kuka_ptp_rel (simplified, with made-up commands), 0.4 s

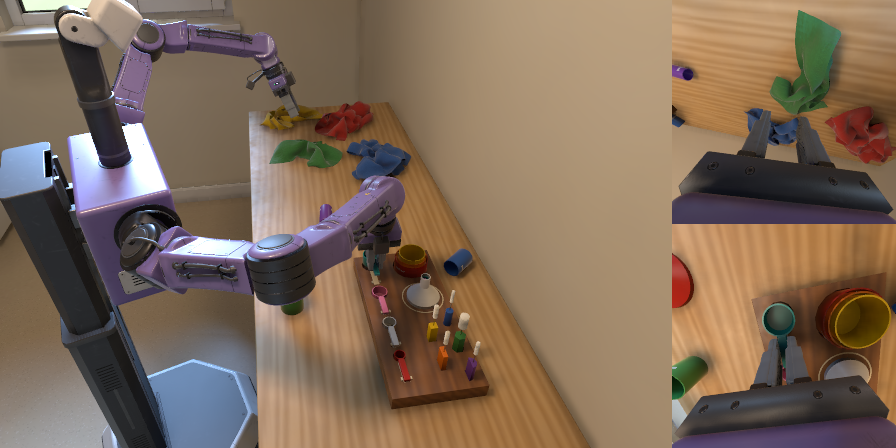R joints 123 55 52 100 86 86 -62, 524 -274 77, 4 12 -99, 95 -30 0, 12. L joints 151 41 11 82 -5 -67 -12, 594 373 178, 30 -30 -91, 45 88 -15, 37. Torso joints 691. Base. Camera 69 -991 844, 35 71 -61, 90 -45 0

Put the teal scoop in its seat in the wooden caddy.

R: PTP_REL {A1 -1.98, A2 0.04, A3 -0.33, A4 0.24, A5 -0.36, A6 -2.50, A7 1.19}
R: GRIP(0.1)
